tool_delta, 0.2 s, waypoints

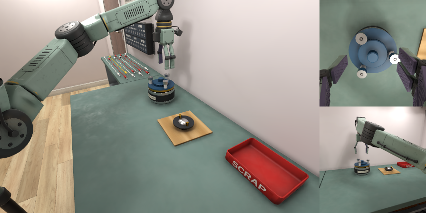R 15 220 720, 0 100 0, 42 0 -91, 84. Base. Camera 403, -2 54 84, 100 4 0

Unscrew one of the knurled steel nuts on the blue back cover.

R504495505500500539460 B500500500
